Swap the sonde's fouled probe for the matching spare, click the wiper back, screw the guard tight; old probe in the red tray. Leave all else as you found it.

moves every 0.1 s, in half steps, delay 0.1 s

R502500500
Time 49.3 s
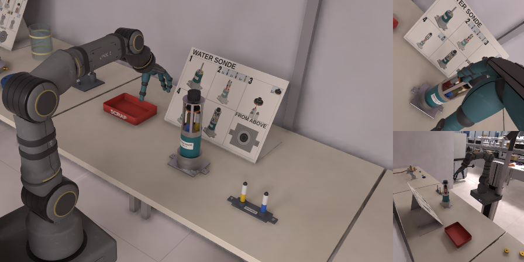C533 R477655534500600500566500575080t513490603i520589604m505590605e423616445

hold
Ri501500500
Rm501500500
Ri502500500m502500500
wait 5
R502494500
R502480500e500482500
R502462500e500464500
R502444500e500448500
R502436500e500444500
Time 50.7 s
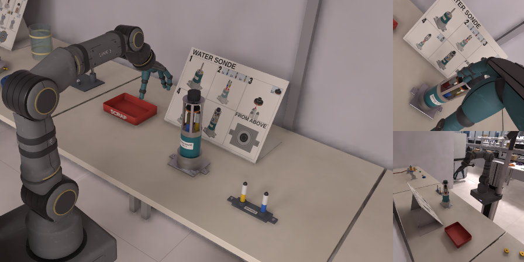C533 R477652534500600500566500575080t513490603i520589604m505590605e423614445

R502436500e500444500
R502440500e500444500
R502448500e500444500
R502460500e500446498
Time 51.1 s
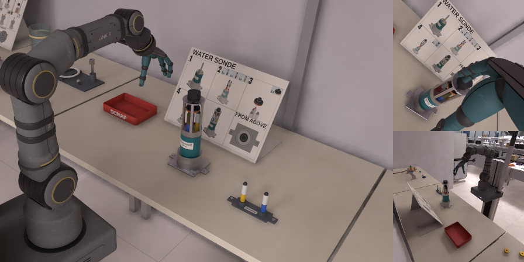C533 R477641534500600500566500575080t513490603i520589604m505590605e423602445

Re498464498
hold
hold
R502498500
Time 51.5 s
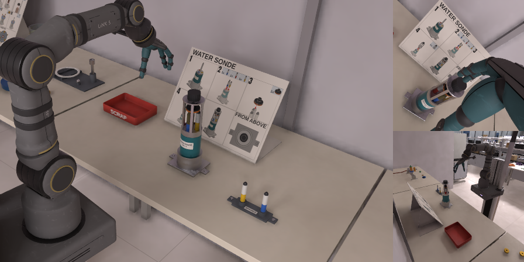C533 R477637534500600500566500575080t513490603i520589604m505590605e422597445

hold
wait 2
B504499502
B515497506
B530494511
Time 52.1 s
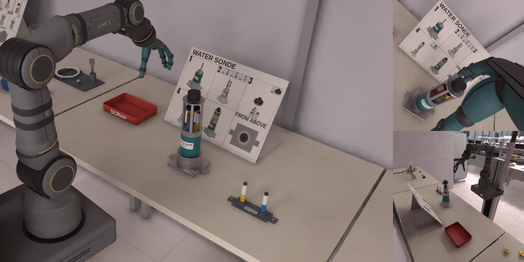C533 R477637535500600500566500575080t513490603i520589604m505590605e424597447

B544492517
B554490521
B558489522
B558489522
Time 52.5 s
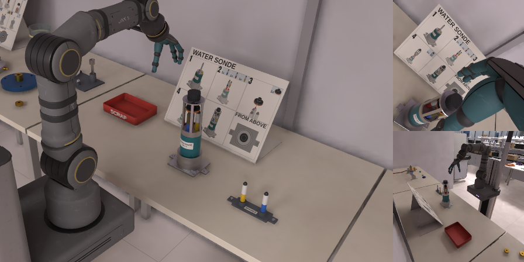C533 R488637550500600500562500578080t513490603i520589604m505590605e440597461

R500498498 B553490520
B543492517
B530494512
B515497506
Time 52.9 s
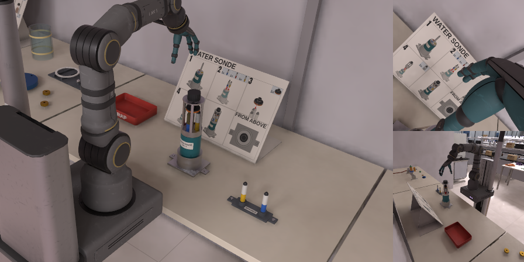C533 R498637566500600500558500581080t513490603i520589604m505590605e452597471

hold
hold
hold
hold
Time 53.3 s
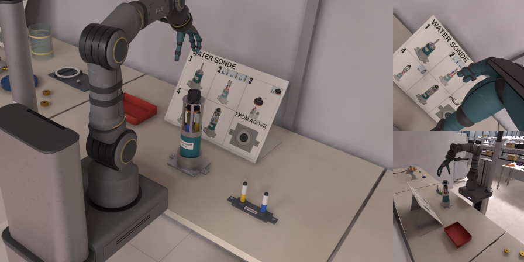C533 R499637568500600500557500582080t513490603i520589604m505590605e454597474

R509502490498532502500t500501500i500496501m500498500
R511506477498566502500t500507501i500493501m500493500
R516510465498600504500t500509501i500493501m500488500
R518512459498620504500t500508501i500495500m500495500
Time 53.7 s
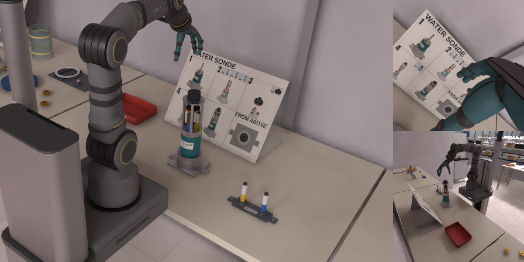C533 R500637566499600499573502568078t513494604i520583605m505585605e454597475

R520514457498632504500t500506500i500496500m500495500
R523516455498638504500t500501500i500501500m500499500
R521520455500638504500t500512501i500495501m500493500
R521524455500638506500t500501500i500498500m500498500
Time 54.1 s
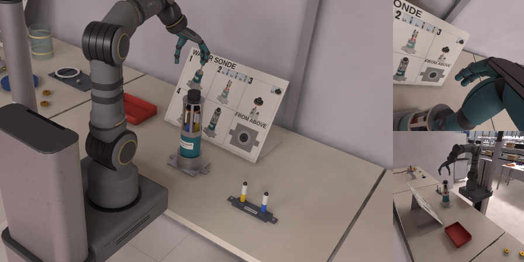C533 R502640560495600500599505510066t513500604i520580606m505579605e456597480

R518528457502638506500t500509500i500496500m500496500
R518534461502638506500t500496499i500500499m500501500
R514540467502638504500
R512542471502636504500m500502500
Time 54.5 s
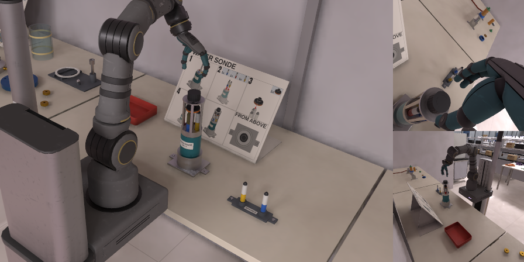C533 R505645553494600507570509429058t513505605i520576605m505576605e465600492

R507540480502622502500
R505536486502602502500
R502524494502566502500
R502512496502534500500
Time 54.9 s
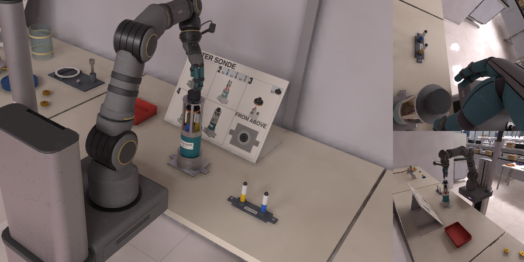C533 R507651549499599511510511401062t513502604i520577605m505577605e470603499

R502502498500512500500
hold
R502500500
hold
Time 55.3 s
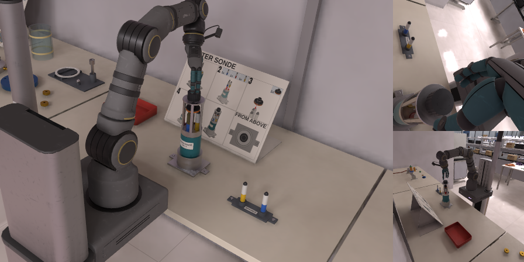C533 R507652549500599511501511401062t513502604i520577605m505577605e471603499

R500510500500502500500t500507500i500493500m500494500
R500528500500508500500t500513500i500488500m500489500
R502542498500512502500t500513500i500487500m500488500
R502546498500514502500t500512500i500488500m500488500
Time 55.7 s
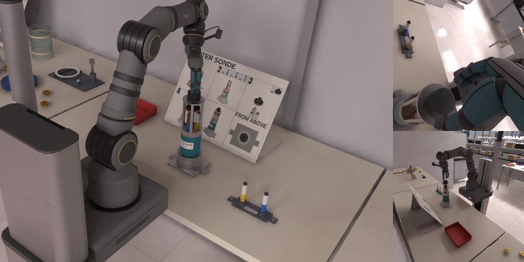C533 R507655549501599511498511401046t513510604i520568605m505569605e471603500

R502538498500512500500t500503500i500498500m500498499
R502524500t501516497i499493499m500493498
Rt503532489i498486496m500487495
Rt505542481i498479494m499481493
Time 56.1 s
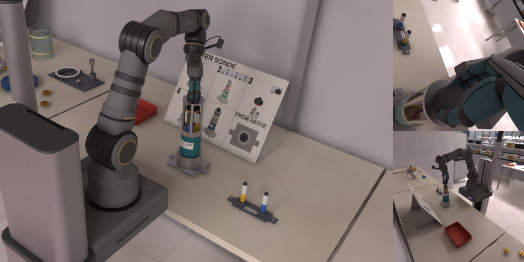C533 R507661549501599511492511401034t513516604i520562605m505563604e472604500

Rt504540482
Rt504542480i498477493m499479492
Rt504541480
Ri497478493m500480493
R500502498502498502500t503537484i497481494m500483494
R500502498502484502500t502533488i498484496m500485496
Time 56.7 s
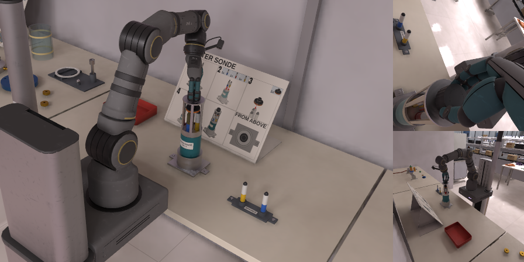C533 R507661549501599511492511401031t513517604i520561605m504562604e472604500

R500502500502466500500t502530489i499485496m501487496
R500502500500444500500t501527491i499486497m501488497
R502502500500424500500t499525492i499487497m501490497
R504502500500398500500t495524492i499487497
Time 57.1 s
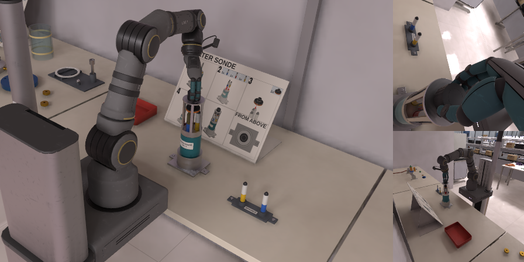C533 R506661549498599511517511402032t518517604i520562605m505561605e469602498

R506502500500378500500t494529490i499485496m500489496
R506502502500364500500t496535486i498481495m500486495
R504502502500360500500t498540483i498479494m500483494
R500502500500358500500t502540482m500482494
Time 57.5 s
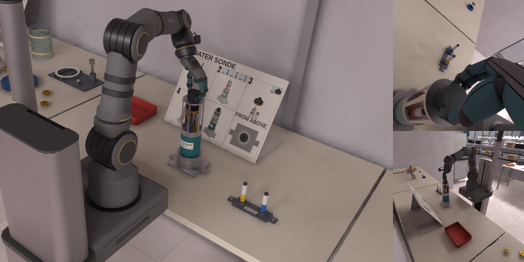C533 R507661549491599507577512438032t512517604i520561605m505562604e462599488

R500502500500358500500
R500502498500358500500t503538484i497482495m499482494
R500502498500360500500t503536485i497483495m499483494
R500502498500360500500t502533488i497484496m499485496
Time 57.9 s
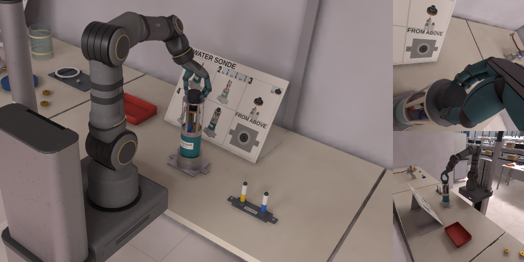C533 R507660550488599500599512503032t512517604i520561605m505562605e455597478

R500502498500360500500t502530489i498485496m500486496
R500502496500360500500t501528491i498486497m500487497
R500502496502360500500t501527492m500488497
R502504496502360500500t501526492i498487497
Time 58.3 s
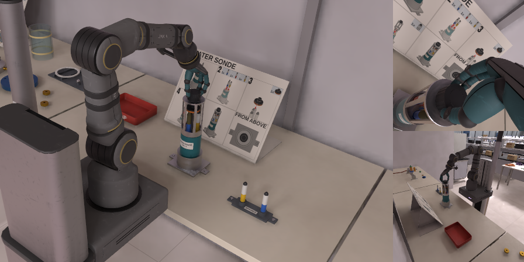C533 R506660549493599490560512579032t512517604i520562605m505563605e453598467

R502504496500360500500
R502504498500360500500t501525492
R502504498500358500500t502531489i498483495m500484495
R504502498500358500500t503535486i498481494m500482494
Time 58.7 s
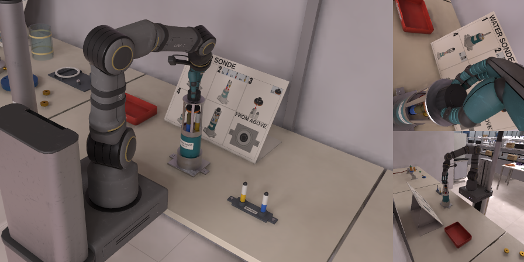C533 R506660549502599488485512598032t512517604i520561605m505563605e460597473

R504502498500358500500t503536485i498480494
R504502498500360500500
R504502498500360502500
R504502498500360502500
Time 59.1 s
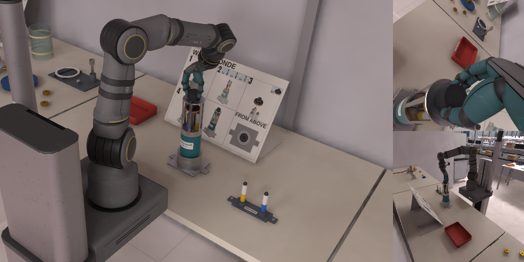C533 R506660549510599494419512557032t512517604i520561605m506563605e465599490

R504502500500358500500t504534486i498482495m499483494
R504502500500360500500t503532488i498484496m499484495
R502502500498366500500t503530490i498485496m499486496
R502502500498404500500t503528490
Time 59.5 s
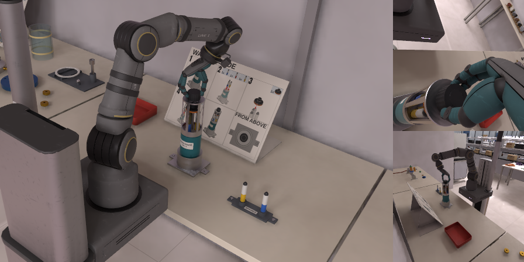C533 R507660549511599503402512482032t512517604i520561605m505562605e470604502

Rt503527491i498486496m500487496
R502502500500480500500i498486497
Rt502529490i498485496
Rt502532488i498484495m500485495
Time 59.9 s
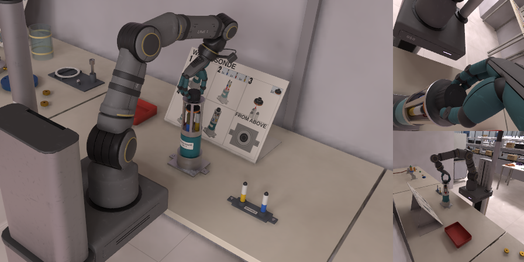C533 R507660549510599505409511461032t513517604i520561605m505562605e470605504

Rt503533487i498483495
R502500500500500500500
hold
hold
hold
R502500500500500500500
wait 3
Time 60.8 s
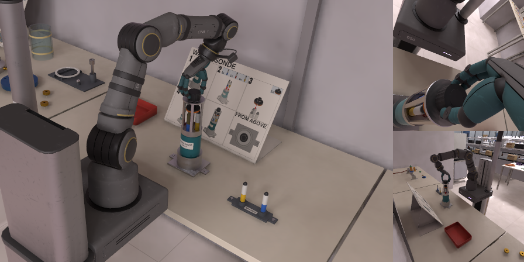C533 R507660549509599504409510461032t512517604i520561605m506562605e471605505

Rt502524493i498488497m499489497
R500502502500498498500t500507499i499497500m500497500
Rt500499500i500501500m500501500
R500504502500506498500t500499500i500501500
R502502502500544498500t500499500i500502500m500502500
R502500502500588500500t500499500i500502500m500502500
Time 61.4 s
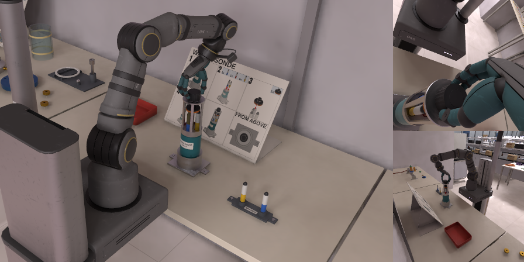C533 R507661549511599504407512466037t512514604i520563605m506564605e470605504

R502498500502620500500t500493500i500506500m500506500
R502498500502634500500i500508500m500508500
R500498500502638500500t500496500m500505500
R500498502500638502500i500501500m500501500
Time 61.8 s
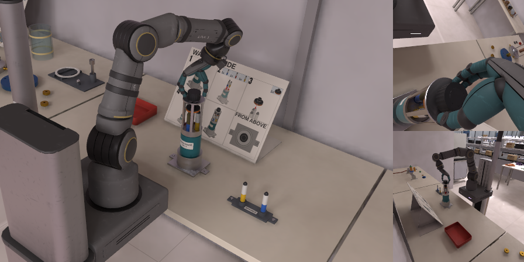C533 R507660549512599496408512536050t512509604i521571605m506571605e468601495

R500498502500638502500m500498500
R502498502500638502500
R502498500502638500500
R502498500502638500500
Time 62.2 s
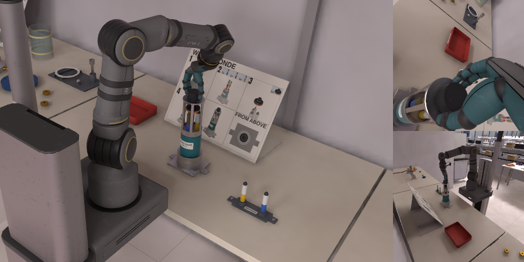C533 R507660549505599488461512591048t512509604i521570605m506570605e462598479

R504498500502638500500
R504498502502640500500
R504498502502638498500
R502498502500638498500
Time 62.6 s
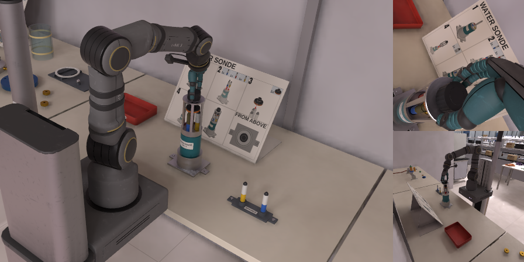C533 R507660549496599488529513595048t512509604i521570605m506570605e457598469

R502498502500638498500
R504500502500640498500
R506500500500640498500
R506500500500640498500
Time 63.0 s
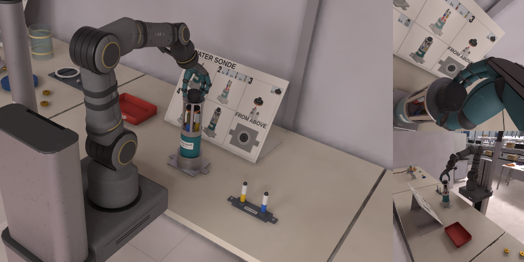C533 R506660549488599495592512537048t512509604i521570605m506570605e451598471

R504498498500640498500
R502500500500640498500
R502500498498642498500
R502500498498640500500
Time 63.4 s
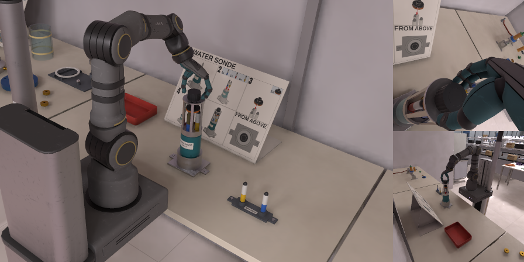C533 R507660549489599505590512459048t512509604i521570605m506570605e458598483

R502500498498640500500
R500500498500640500500
R500502498498640500500
R500502500498632502500
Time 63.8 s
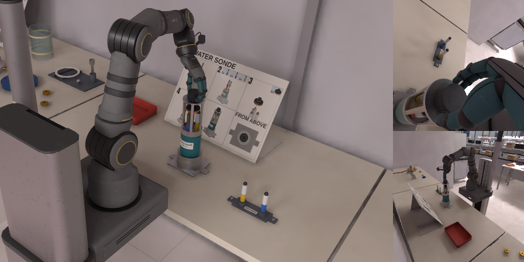C533 R507660549497599512532512406048t512509604i521570605m506570605e468601495

R500500500498594502500
hold
hold
hold
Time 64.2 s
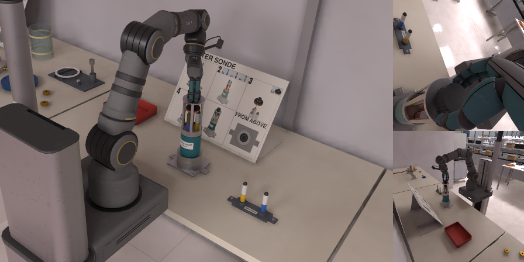C533 R507660549501599511492511401048t512509604i521570605m506570605e472604500

hold
R502500500500500500500
hold
Rt500506500i499494500m500494500
Rt500511500i499489500m500489500
Rt501506500i499498500m500498500
Rt502519496i499492498m499492497
